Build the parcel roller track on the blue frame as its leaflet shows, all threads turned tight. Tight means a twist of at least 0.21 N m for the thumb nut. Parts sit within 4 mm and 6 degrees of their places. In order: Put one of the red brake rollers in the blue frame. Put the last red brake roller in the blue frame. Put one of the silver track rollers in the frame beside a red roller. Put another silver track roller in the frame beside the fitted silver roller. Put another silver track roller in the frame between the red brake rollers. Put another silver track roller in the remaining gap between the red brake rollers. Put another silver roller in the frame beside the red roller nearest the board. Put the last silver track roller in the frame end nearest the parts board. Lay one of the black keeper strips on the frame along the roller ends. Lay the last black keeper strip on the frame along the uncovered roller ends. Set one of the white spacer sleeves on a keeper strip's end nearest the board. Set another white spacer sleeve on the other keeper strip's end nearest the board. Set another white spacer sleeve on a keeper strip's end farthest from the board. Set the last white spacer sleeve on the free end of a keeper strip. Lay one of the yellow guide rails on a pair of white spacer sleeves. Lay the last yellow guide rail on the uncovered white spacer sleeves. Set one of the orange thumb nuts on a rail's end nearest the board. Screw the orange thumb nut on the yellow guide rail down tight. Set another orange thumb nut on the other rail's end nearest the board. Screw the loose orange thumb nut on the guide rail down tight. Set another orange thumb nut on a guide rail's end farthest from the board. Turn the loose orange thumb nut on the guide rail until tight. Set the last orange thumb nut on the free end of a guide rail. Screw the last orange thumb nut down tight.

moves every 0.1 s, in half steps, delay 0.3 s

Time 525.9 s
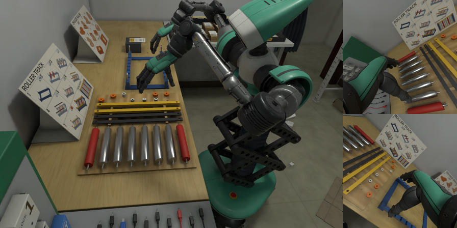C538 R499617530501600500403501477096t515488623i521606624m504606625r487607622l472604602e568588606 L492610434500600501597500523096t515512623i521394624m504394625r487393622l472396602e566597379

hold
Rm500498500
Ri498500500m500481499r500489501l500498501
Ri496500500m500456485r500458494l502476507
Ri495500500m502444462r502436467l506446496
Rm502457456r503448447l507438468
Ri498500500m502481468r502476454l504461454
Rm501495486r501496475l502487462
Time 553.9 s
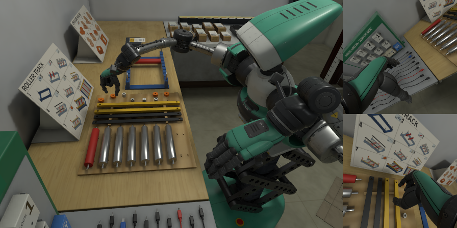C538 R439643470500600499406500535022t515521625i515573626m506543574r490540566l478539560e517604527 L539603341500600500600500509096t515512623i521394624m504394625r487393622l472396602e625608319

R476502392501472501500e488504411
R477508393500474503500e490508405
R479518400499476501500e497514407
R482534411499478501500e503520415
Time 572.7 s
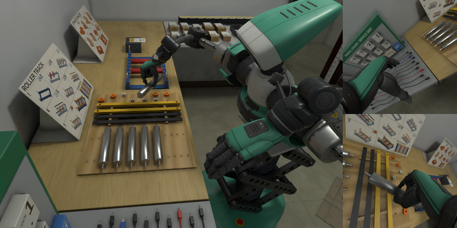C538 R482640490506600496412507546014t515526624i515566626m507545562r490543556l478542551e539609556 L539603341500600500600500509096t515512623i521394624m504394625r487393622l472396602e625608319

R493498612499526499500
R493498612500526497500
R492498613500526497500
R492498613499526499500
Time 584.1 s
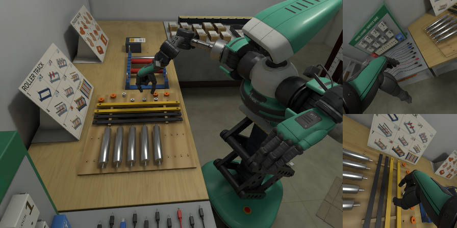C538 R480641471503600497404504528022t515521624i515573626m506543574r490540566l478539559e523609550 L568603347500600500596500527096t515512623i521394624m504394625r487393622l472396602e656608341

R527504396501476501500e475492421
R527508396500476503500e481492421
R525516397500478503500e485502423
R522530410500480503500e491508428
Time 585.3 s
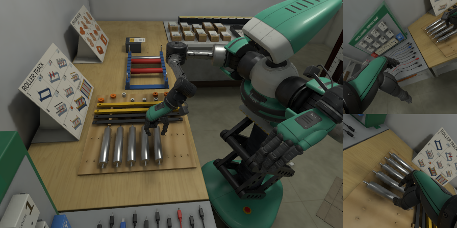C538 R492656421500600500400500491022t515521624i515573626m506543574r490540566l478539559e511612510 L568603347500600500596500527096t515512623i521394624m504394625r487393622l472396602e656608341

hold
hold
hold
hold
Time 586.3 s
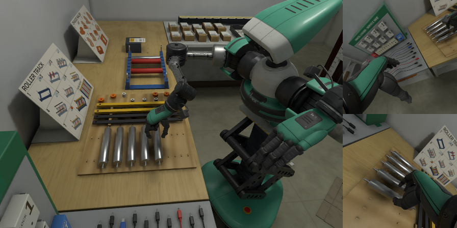C538 R493661422500600500400500490022t515521624i515573626m506543574r490540566l478539559e511614510 L568603347500600500596500527096t515512623i521394624m504394625r487393622l472396602e656608341

R500514500
hold
hold
Rt500503500i500496500
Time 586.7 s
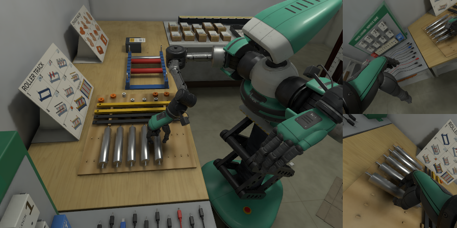C538 R494669423500600500401500490022t515521624i515573626m506543574r490540566l478539559e511618511 L568603347500600500596500527096t515512623i521394624m504394625r487393622l472396602e656608341

Rt500505500i500494500
hold
Rt500504500i500494500
Rt499500500i500498500
Rt500508498i501490497m500500499r500500499
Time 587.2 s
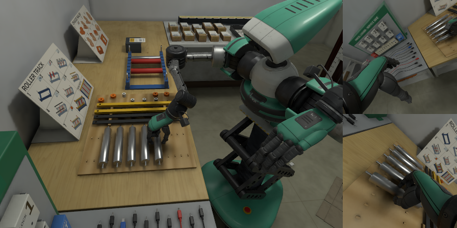C538 R494669423500600500400500490017t515524624i515570626m506543574r490540566l478539559e511617511 L568603347500600500596500527096t515512623i521394624m504394625r487393622l472396602e656608341

Rt501517495i503482494m500500497r500500497l500500497
Rt502523493i504476492l501500497
R501496501m500500497r500500497
R501480501m500500497r500500497l501501498
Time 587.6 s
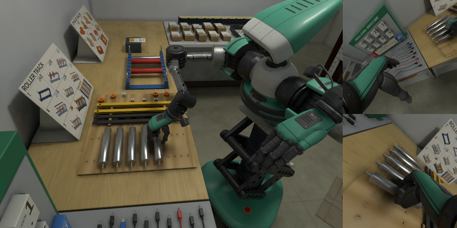C538 R493669423500600500400500490015t515526624i515568625m506544573r490540565l478539559e511617511 L568603347500600500596500527096t515512623i521394624m504394625r487393622l472396602e656608341

R500460500m500500497l501501498
R499440501m500500497r500500497l500500498
R499426504m500500497r500500497l500500498
R496412516500504500500e502460510
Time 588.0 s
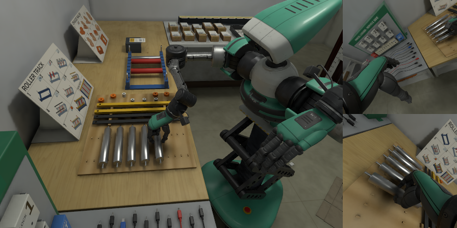C538 R494667423500600500400500490014t515527624i516567625m506544569r490540562l479540556e511617511 L568603347500600500596500527096t515512623i521394624m504394625r487393622l472396602e656608341

R495408531499508499500t503523493m500500497r500501497l500501498e502460524
R493420560499512499500e505466544
R488442585500518497500
R484464601497522497500m500501498r499501499l500501499
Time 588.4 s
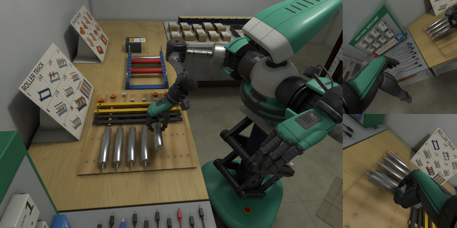C538 R493650425500600500400500492014t515526624i516567625m506544566r490540559l479540553e511611512 L568603347500600500596500527096t515512623i521394624m504394625r487393622l472396602e656608341

R483486611497524497500
R485498612500526497500
R483500611500526497500r500502499l500500499e532500585
R483500611500524497500
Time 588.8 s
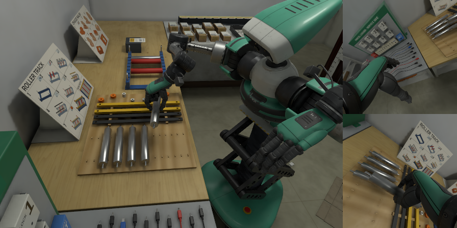C538 R491639444501600497400501506014t515527624i516567625m506544563r490541557l478541552e513606525 L568603347500600500596500527096t515512623i521394624m504394625r487393622l472396602e656608341

R485498612500524497500
R485500612500526497500
R485500609500526497500
R485498609500524497500
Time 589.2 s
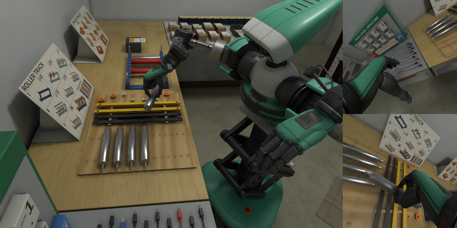C538 R487640468503600496403504524014t516527624i516567625m506545563r490543556l478542551e520608545 L568603347500600500596500527096t515512623i521394624m504394625r487393622l472396602e656608341

R486498611498524496500
R485498612498524496500
R483498611499524499500
R485498609499526499500
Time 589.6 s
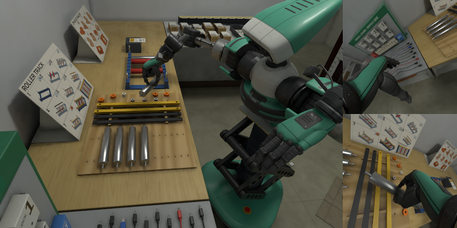C538 R484640491504600494409506542014t516527624i516567625m506545563r490543556l478542551e531610561 L568603347500600500596500527096t515512623i521394624m504394625r487393622l472396602e656608341

R486498611500526497500
R486496611500524497500
R485498609500524497500
R485498609500524497500e540506521
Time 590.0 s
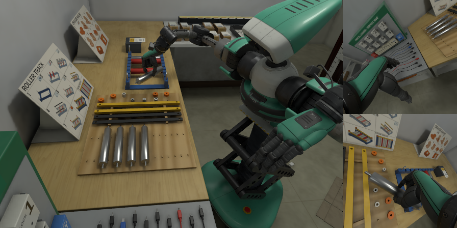C538 R481640515505599491419509558014t516527624i516567625m506545563r490543556l478542551e545612572 L568603347500600500596500527096t515512623i521394624m504394625r487393622l472396602e656608341

R485498612499524499500e534510516
R486498611499526499500
R486498611500526497500
R486498611500524497500
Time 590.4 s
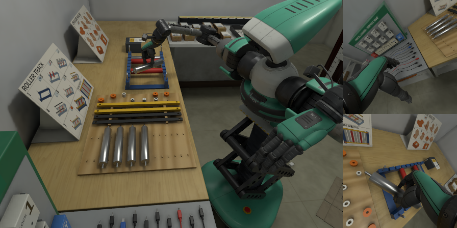C538 R477640539505599489431512571014t516527624i516567625m506545563r490543556l478542551e555613578 L568603347500600500596500527096t515512623i521394624m504394625r487393622l472396602e656608341

R486498608499524499500
R488498609500526500500
R486498611501526499500
R485498609500524497500
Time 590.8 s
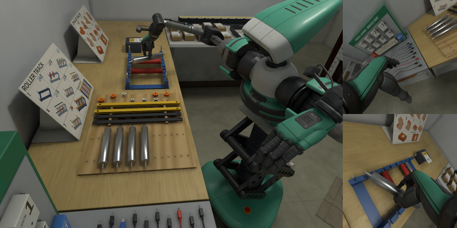C538 R474640563505599486446515583014t516527624i516567625m506545563r490543556l478542551e561614580 L568603347500600500596500527096t515512623i521394624m504394625r487393622l472396602e656608341

R486498608499524499500
R486500608499524499500
R485502609500524497500
R485510607500524497500
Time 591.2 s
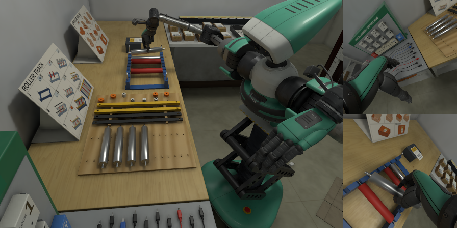C538 R471640587505599484462517591014t516527624i516567625m506545563r490543556l478542551e561613580 L568603347500600500596500527096t515512623i521394624m504394625r487393622l472396602e656608341

R486522602501524499500
R487538587501520499500
R489552570500516500500
R493558545501510501500
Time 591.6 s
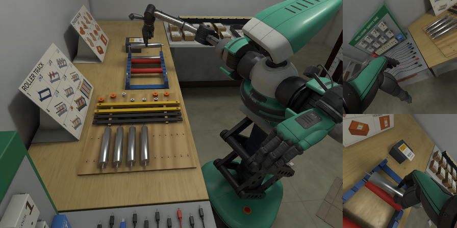C538 R468642610504598481480519596014t516527624i516567625m506545563r490543556l478542551e553612577 L568603347500600500596500527096t515512623i521394624m504394625r487393622l472396602e656608341

R495554523503506500500
R497542509
R497528503t504523493i503478493
R500514500
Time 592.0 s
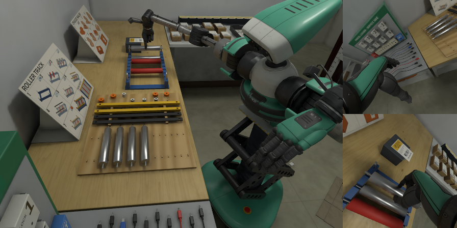C538 R466653624502598480490520597014t516527624i516567625m506545563r490543556l478542551e544612572 L568603347500600500596500527096t515512623i521394624m504394625r487393622l472396602e656608341

hold
hold
hold
Rt501522493
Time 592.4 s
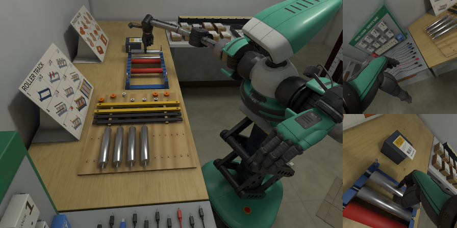C538 R466659624502598481491519598014t517527624i516567626m506545563r490543556l478542551e544614571 L568603347500600500596500527096t515512623i521394624m504394625r487393622l472396602e656608341

hold
hold
R504506498500502497500
R510514495500504492500
R511518494501506487500
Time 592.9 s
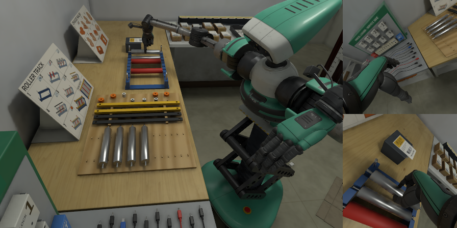C538 R466659624502598481491519598014t518527624i515567626m506545563r490543556l478542551e544614571 L568603347500600500596500527096t515512623i521394624m504394625r487393622l472396602e656608341

R513520495501506487500
R516522498501504490500
R517522500501504493500t499522492
R516524501
